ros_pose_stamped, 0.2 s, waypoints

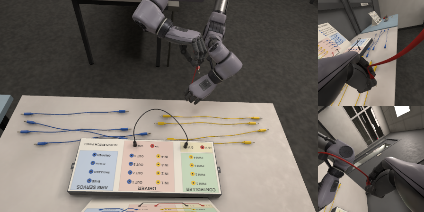R 714 -7 351, 41 41 -81, 8 87 48, 5, tips 15 34 125, 21 55 126, 5 53 125, -11 49 121, -29 50 109. L 659 9 104, -21 -22 -95, -62 78 -4, 5, tips 15 -35 124, 21 -56 125, 5 -55 126, -11 -50 121, -29 -51 110. Base. Camera 1286 -153 839, -61 3 -79, -1 100 4
right_pose: {position: {x: 0.7144, y: -0.0070, z: 0.3514}, orientation: {x: 0.093, y: 0.948, z: 0.235, w: 0.195}}
right_gripper: {position: 0.0049}
right_thumb: {thumb_x: 0.0150, thumb_y: 0.0342, thumb_z: 0.1246}
right_index: {index_x: 0.0211, index_y: 0.0553, index_z: 0.1256}
right_middle: {middle_x: 0.0050, middle_y: 0.0529, middle_z: 0.1251}
right_ring: {ring_x: -0.0109, ring_y: 0.0489, ring_z: 0.1214}
right_little: {little_x: -0.0288, little_y: 0.0505, little_z: 0.1088}
left_pose: {position: {x: 0.6585, y: 0.0089, z: 0.1045}, orientation: {x: 0.323, y: -0.934, z: 0.069, w: 0.135}}
left_gripper: {position: 0.0053}
left_thumb: {thumb_x: 0.0151, thumb_y: -0.0351, thumb_z: 0.1236}
left_index: {index_x: 0.0212, index_y: -0.0560, index_z: 0.1250}
left_middle: {middle_x: 0.0050, middle_y: -0.0549, middle_z: 0.1258}
left_ring: {ring_x: -0.0110, ring_y: -0.0499, ring_z: 0.1214}
left_little: {little_x: -0.0290, little_y: -0.0514, little_z: 0.1095}
base: {forward: 0.0000, left: 0.0000, turn_left: 0.000}

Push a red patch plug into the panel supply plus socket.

right_pose: {position: {x: 0.7137, y: -0.0274, z: 0.3225}, orientation: {x: 0.152, y: 0.956, z: 0.203, w: 0.149}}
right_gripper: {position: 0.0000}
right_thumb: {thumb_x: 0.0189, thumb_y: 0.0514, thumb_z: 0.1186}
right_index: {index_x: 0.0202, index_y: 0.0406, index_z: 0.1196}
right_middle: {middle_x: 0.0050, middle_y: 0.0520, middle_z: 0.1247}
right_ring: {ring_x: -0.0110, ring_y: 0.0488, ring_z: 0.1214}
right_little: {little_x: -0.0290, little_y: 0.0504, little_z: 0.1088}
left_pose: {position: {x: 0.6704, y: 0.0191, z: 0.1425}, orientation: {x: 0.321, y: -0.938, z: 0.085, w: 0.101}}
left_gripper: {position: 0.0000}
left_thumb: {thumb_x: 0.0171, thumb_y: -0.0504, thumb_z: 0.1184}
left_index: {index_x: 0.0202, index_y: -0.0481, index_z: 0.1220}
left_middle: {middle_x: 0.0050, middle_y: -0.0472, middle_z: 0.1216}
left_ring: {ring_x: -0.0106, ring_y: -0.0506, ring_z: 0.1214}
left_little: {little_x: -0.0291, little_y: -0.0513, little_z: 0.1095}
base: {forward: 0.0000, left: -0.0002, turn_left: 0.000}
